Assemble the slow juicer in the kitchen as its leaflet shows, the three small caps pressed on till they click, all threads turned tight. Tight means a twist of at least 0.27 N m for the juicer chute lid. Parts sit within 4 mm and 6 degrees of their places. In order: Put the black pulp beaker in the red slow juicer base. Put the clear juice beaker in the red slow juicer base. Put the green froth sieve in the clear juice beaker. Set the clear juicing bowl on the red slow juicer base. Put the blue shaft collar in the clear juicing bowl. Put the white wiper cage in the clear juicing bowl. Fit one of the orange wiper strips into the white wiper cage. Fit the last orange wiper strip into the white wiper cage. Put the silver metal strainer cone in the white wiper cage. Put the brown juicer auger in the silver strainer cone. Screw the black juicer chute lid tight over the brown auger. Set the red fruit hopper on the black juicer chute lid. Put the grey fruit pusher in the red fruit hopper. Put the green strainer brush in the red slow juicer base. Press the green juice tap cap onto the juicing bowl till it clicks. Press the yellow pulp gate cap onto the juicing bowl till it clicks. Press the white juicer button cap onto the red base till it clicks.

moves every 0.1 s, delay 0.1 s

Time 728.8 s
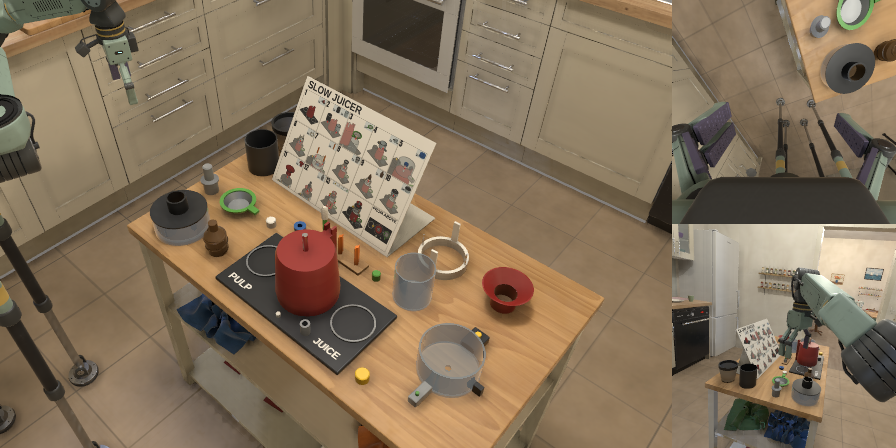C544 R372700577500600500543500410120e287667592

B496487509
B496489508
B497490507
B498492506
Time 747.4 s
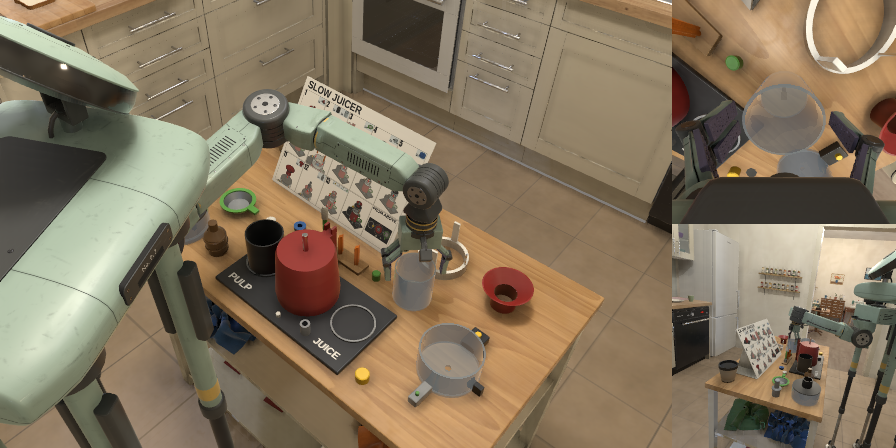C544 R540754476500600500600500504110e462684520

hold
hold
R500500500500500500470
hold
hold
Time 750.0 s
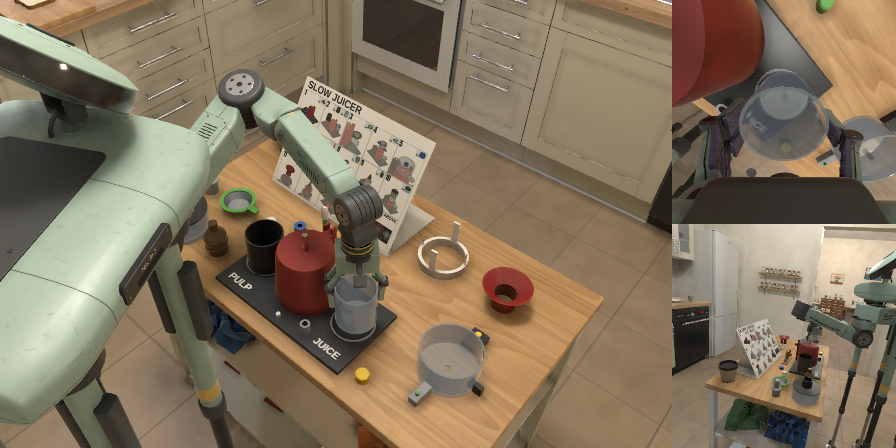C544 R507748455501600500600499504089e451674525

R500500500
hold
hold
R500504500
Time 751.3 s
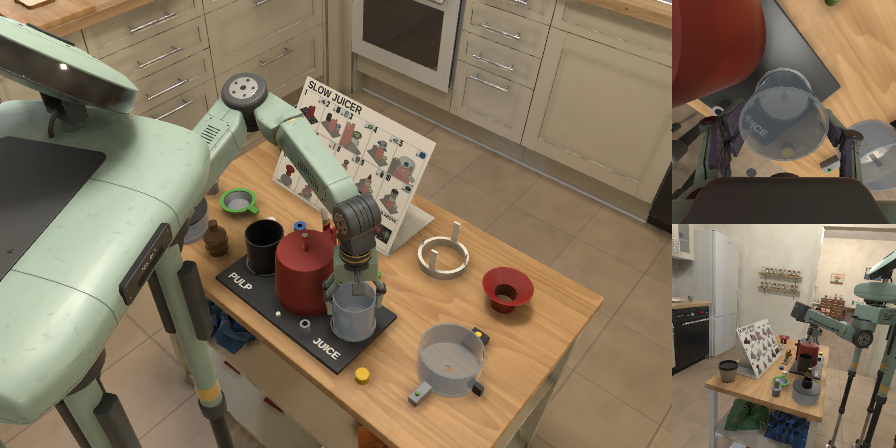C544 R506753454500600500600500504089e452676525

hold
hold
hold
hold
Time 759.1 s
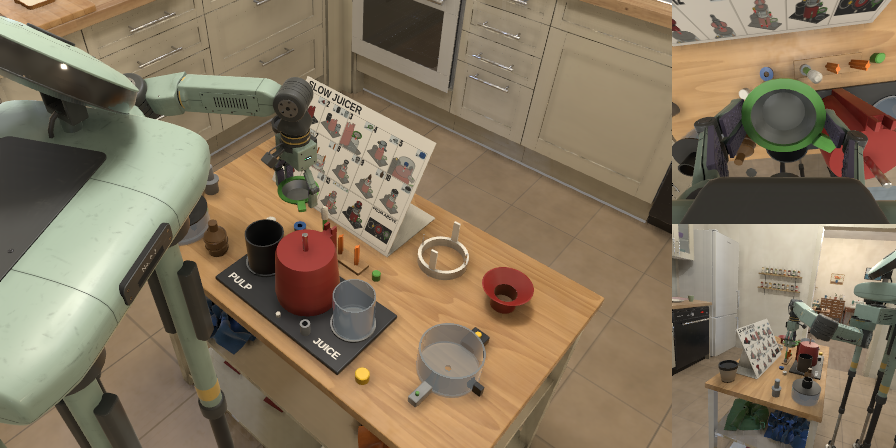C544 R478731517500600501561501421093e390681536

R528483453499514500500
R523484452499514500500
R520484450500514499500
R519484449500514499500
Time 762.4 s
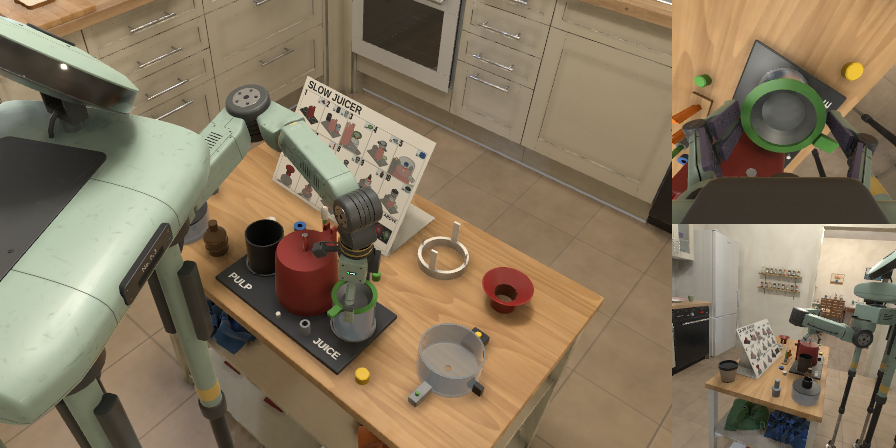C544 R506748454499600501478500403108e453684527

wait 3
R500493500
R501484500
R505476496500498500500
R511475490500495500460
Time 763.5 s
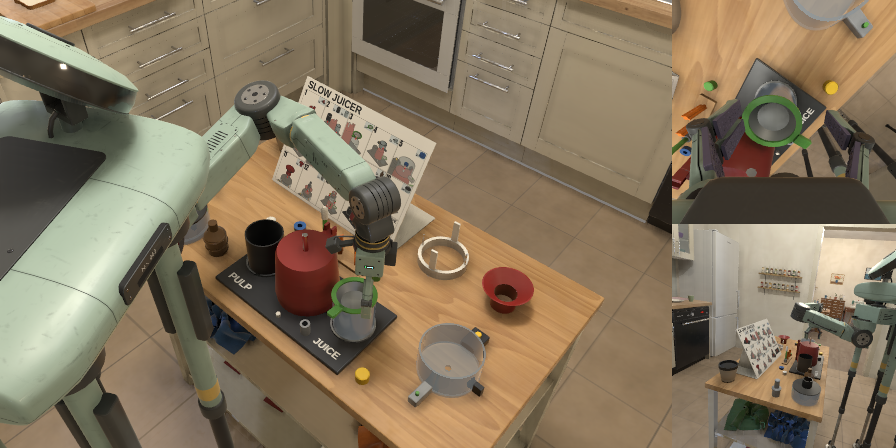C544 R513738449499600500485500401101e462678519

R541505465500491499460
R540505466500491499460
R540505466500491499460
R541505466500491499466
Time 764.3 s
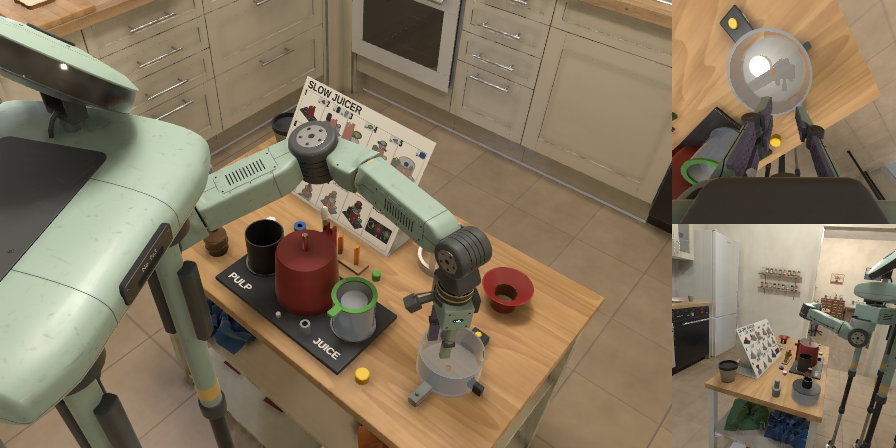C544 R549742419499600500513501401028e489682486

R521521483500492499500
R510518493500495498500
R503511499
R501504500
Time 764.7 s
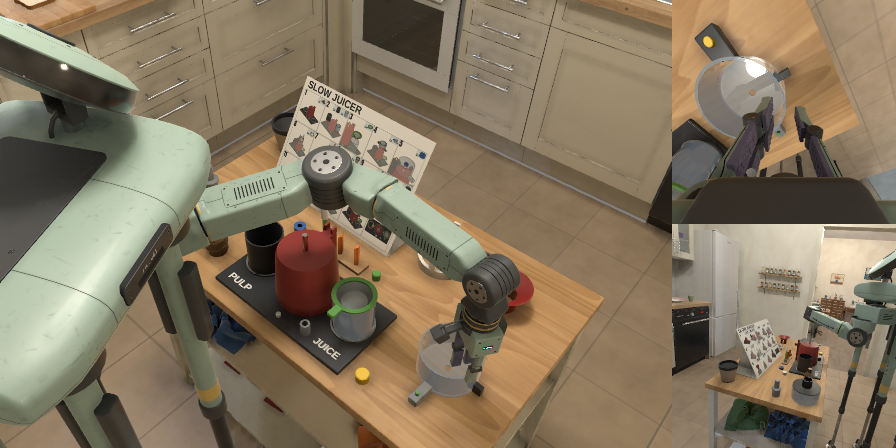C544 R558749412499600501523501403028e494686475

hold
hold
R500507501
R499515502
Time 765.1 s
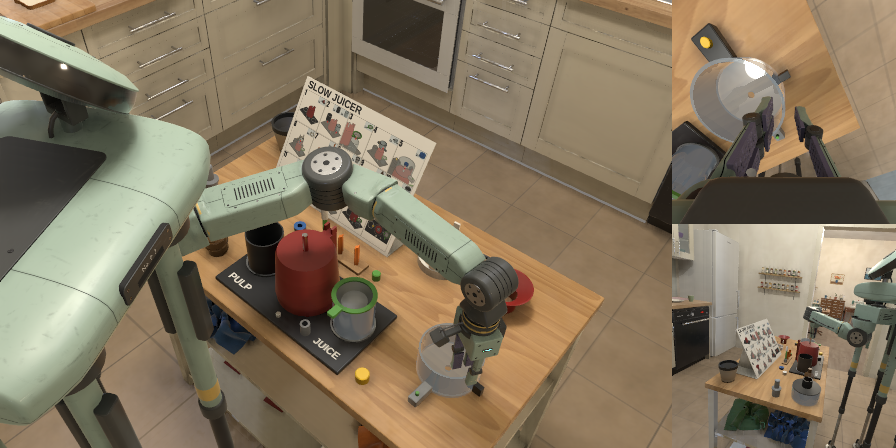C544 R558750412500600500523500403028e494687476

R499523501
R499525500
R500521500
R500513500
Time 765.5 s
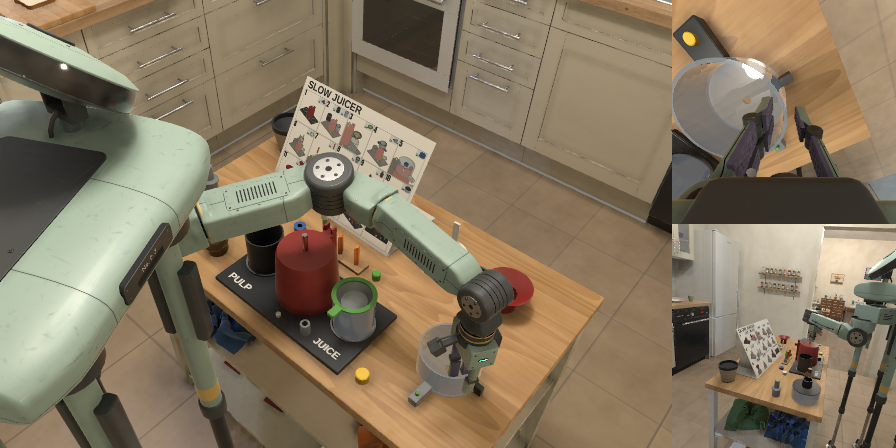C544 R558759412500600500523500403028e495691476

R500507500
hold
hold
R500500500500500500472
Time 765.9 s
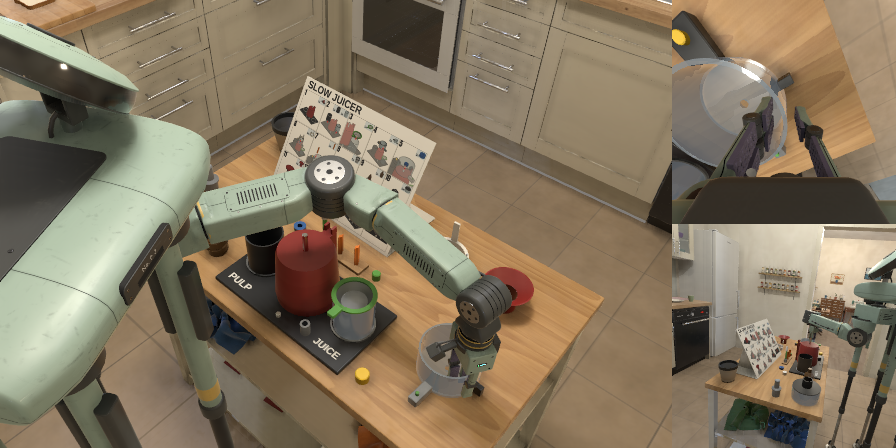C544 R558762412500600500523500403028e495693476

hold
hold
hold
hold
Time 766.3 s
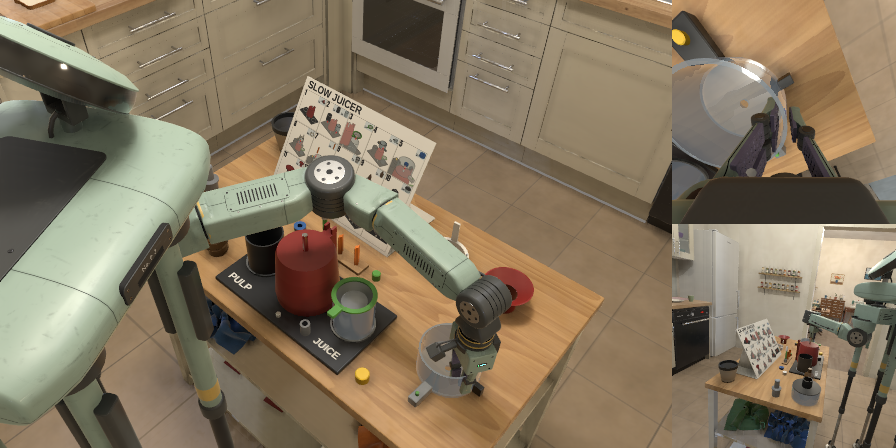C544 R558762412500600500523500403009e495693476

hold
hold
hold
hold
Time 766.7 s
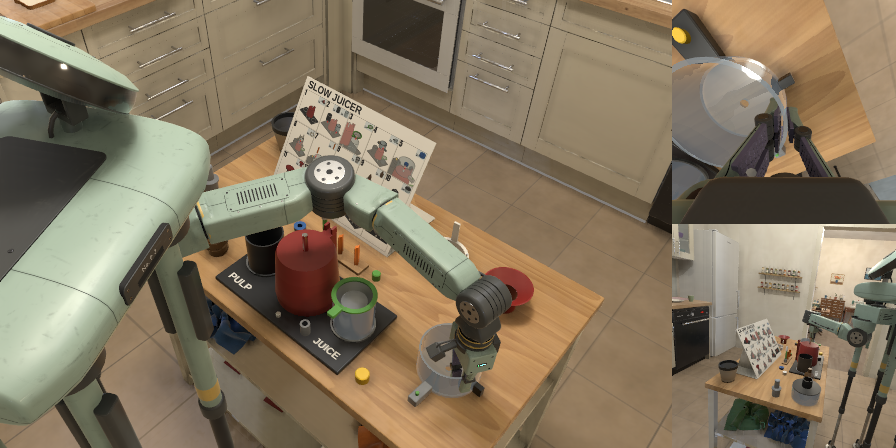C544 R558762412500600500523500403007e495693476

hold
R500491500500498500500
R500480501500496500500
R498466503500490500500
R495457506501485500500
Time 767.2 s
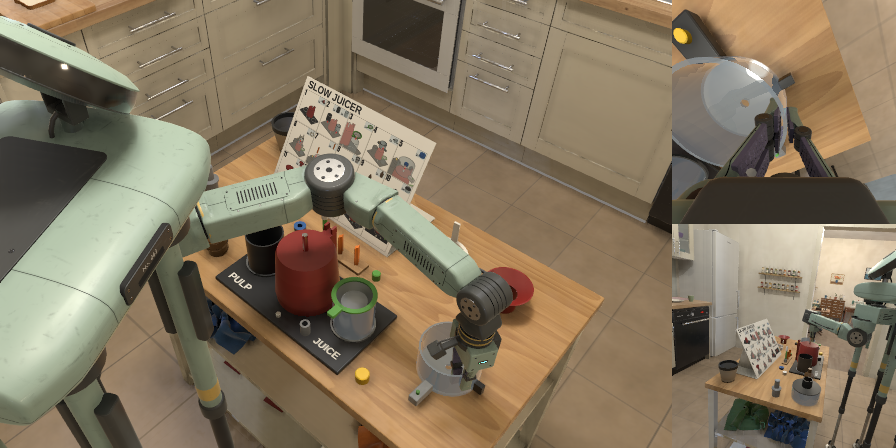C544 R558760412500600500525500403007e494691477

R490454512501482500500
R485457517500481500500
R479462524500480501500
R475466529501480501500
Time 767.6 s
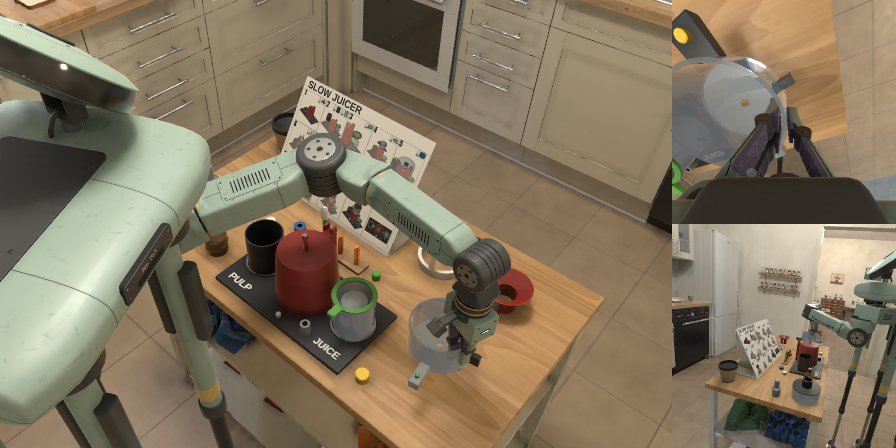C544 R554741417501600500548499412007e491681482

R470472534501481501500
R467474538501480501500
R465475541500480501500
R466476540500481501500e468491538
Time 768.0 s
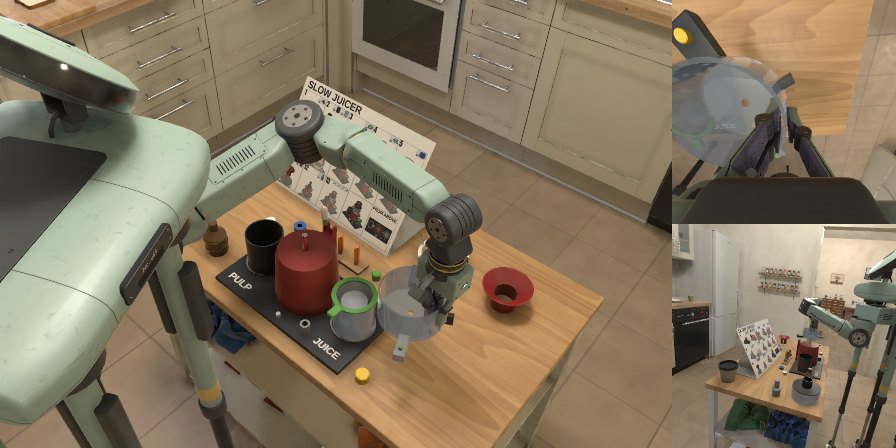C544 R542729430501600500572499430007e480672496

R465476540501480501500e466494537
R466477540501481501500e464490532
R465475541501480501500
R465475540500480501500
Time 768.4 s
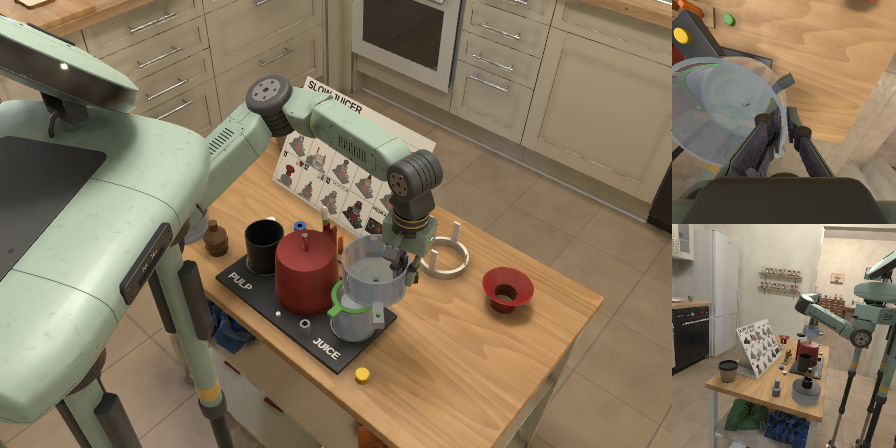C544 R528719446501600500588499453007e465668512

R465476540500480502500
R466477539500481502500e459496523
R466477539501481502500e462504522
R466478539501480501500e459503520
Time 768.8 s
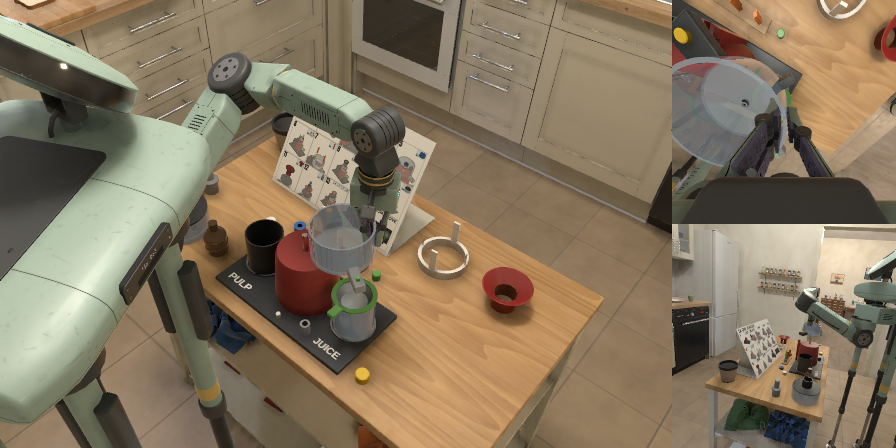C544 R515711460501600500597499476007e447663522

R469484537500480501500e458498515
R472491532500480501500
R478504525500481501500
R485514518501483501500
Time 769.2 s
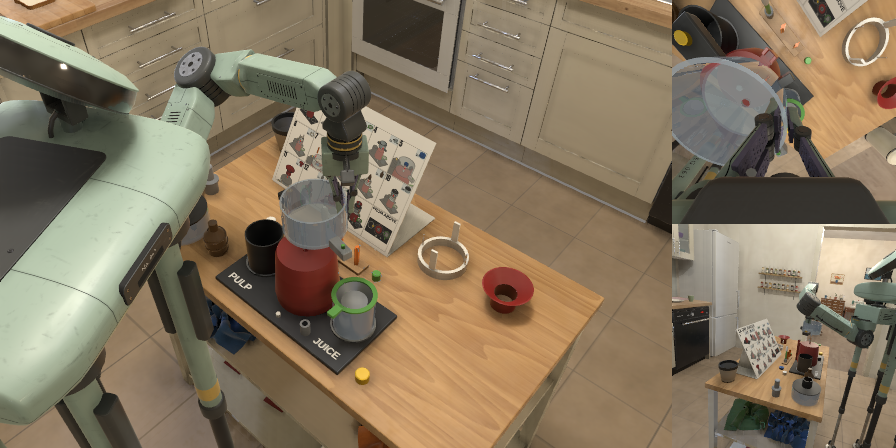C544 R500703477501600500600499508007e429664529

R492518511500487501500
R496517505500491501500
R499510501500495501500
hold
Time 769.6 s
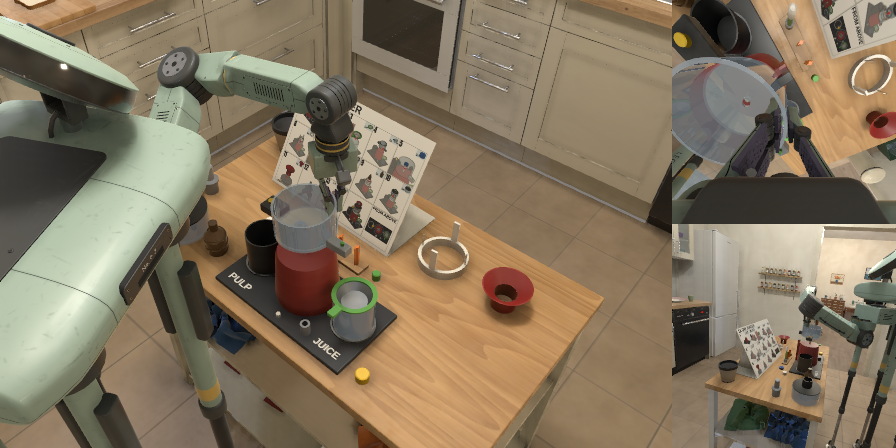C544 R496709482501600501596499528006e422665531

R500499500
hold
hold
R500501500499501503500
R499503500499501504500
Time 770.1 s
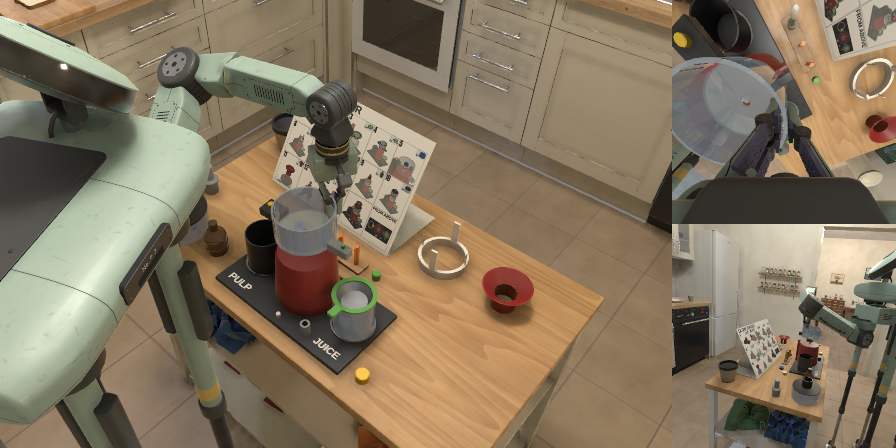C544 R496711482501600501596499529006e422665531

R500505500499501503500
R500507500
R500510500
R499512500500500501500
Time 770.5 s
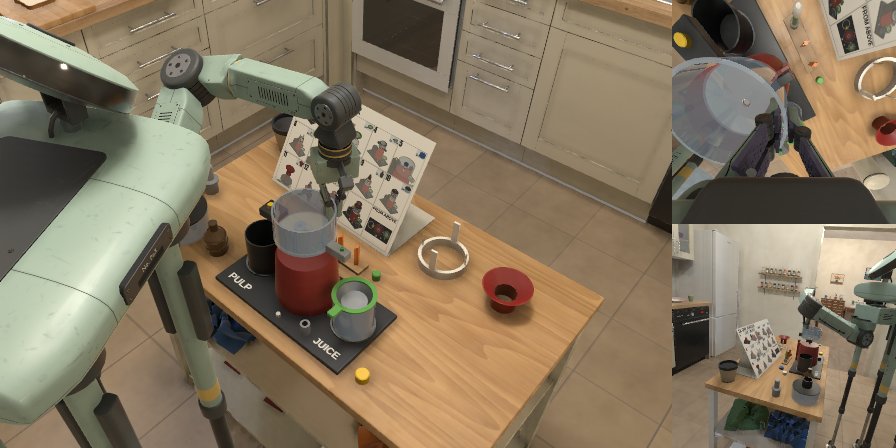C544 R496713482497600500596503528006e423666532

R500514500
R500516500
R500514500
R499512500
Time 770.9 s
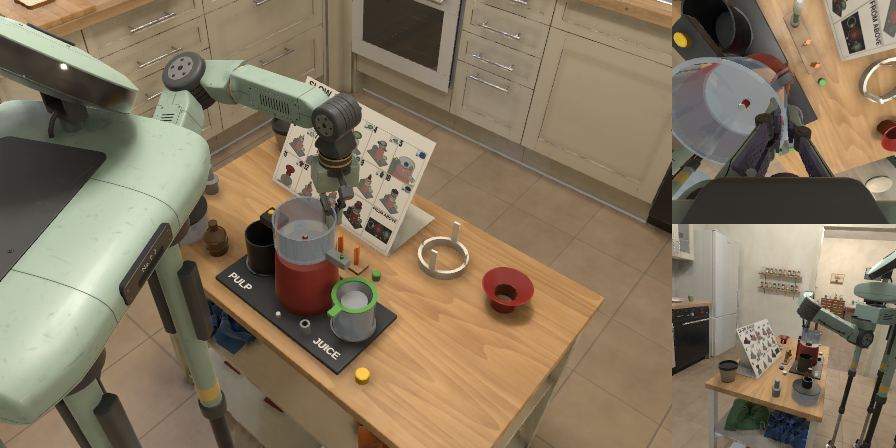C544 R496718482497600500596503528006e423669533

R499512500
R499515501
hold
hold
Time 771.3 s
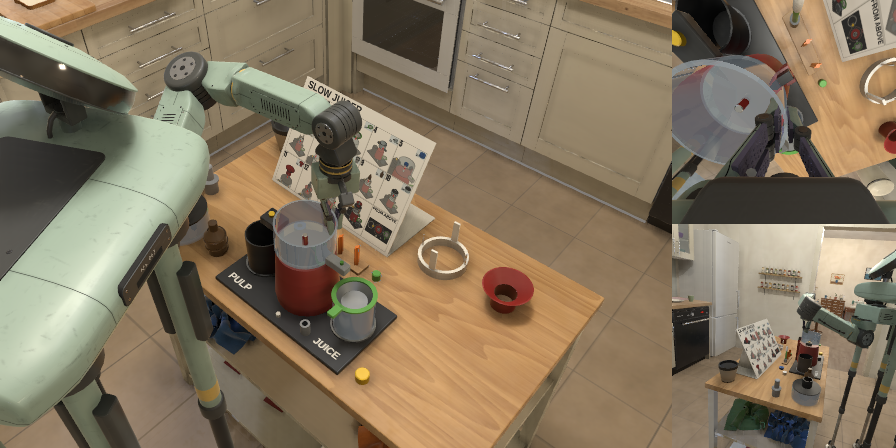C544 R496721481497600502596502528007e425668532

R498511504
hold
R498510504
R498506503
R499502502499500501500
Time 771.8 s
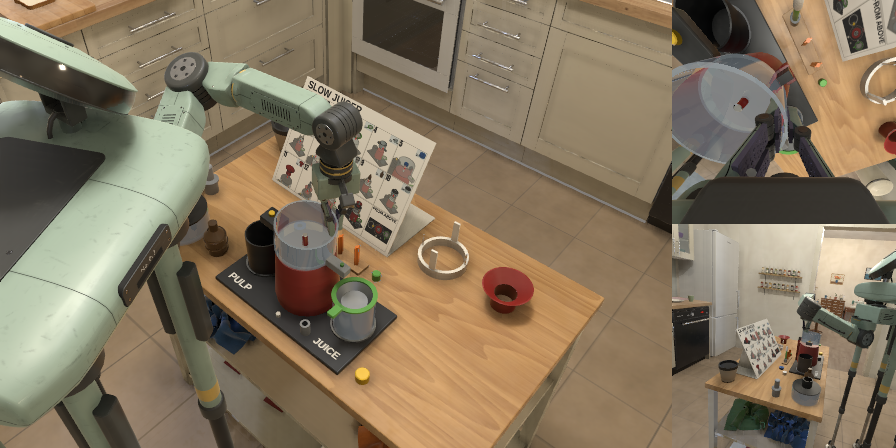C544 R496721481497600502596502528006e425669532

R499497501
R500493500500500501500
R500493500
hold
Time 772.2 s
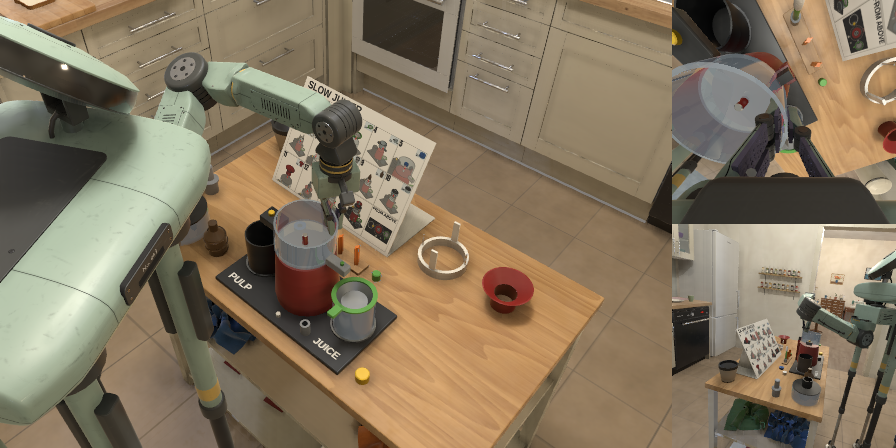C544 R496720481497600501596503529006e424668532

hold
R499499500
hold
R499498500499501499500
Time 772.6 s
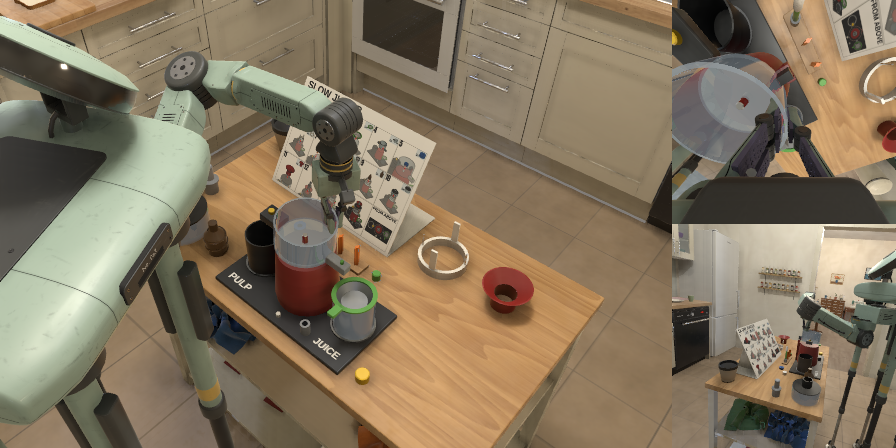C544 R496719481497600501596502529006e425668532

R499498501497502498500
R499498502494502497500
R499498502493502497500
R499499501494502498500
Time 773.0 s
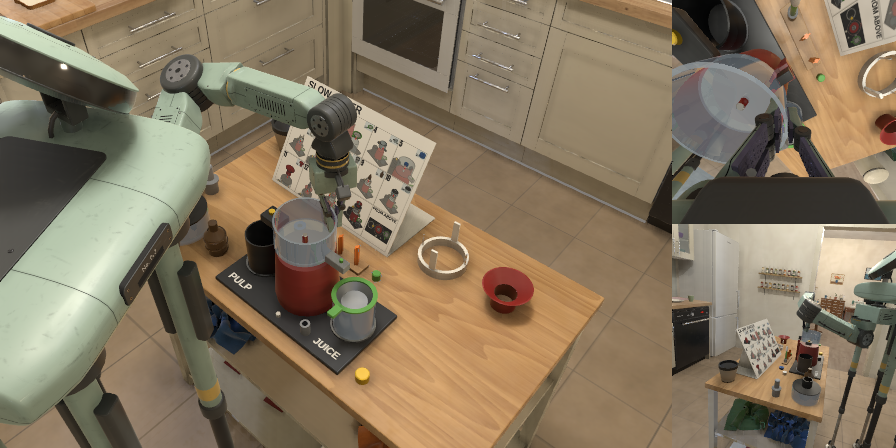C544 R496719482500600497596500527006e422670534

R499501500497501499500
R500504500
R500505500
R500506500
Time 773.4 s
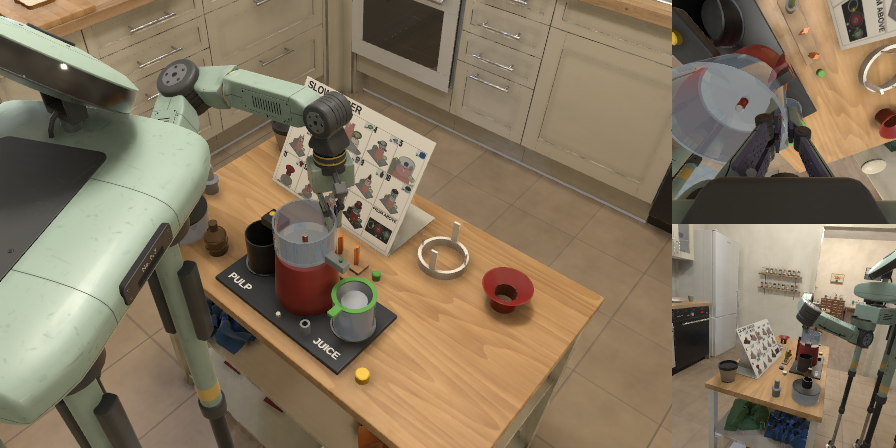C544 R496720482503600492597499525006e419674535

R500507500
R499508500
R499507500
R500504500
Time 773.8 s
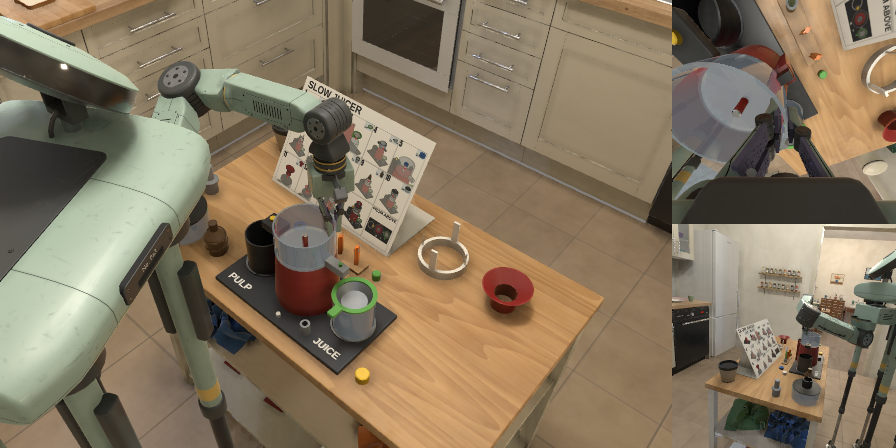C544 R496723482503600492597499525006e419675536

hold
hold
R500501500500500500516
hold
hold
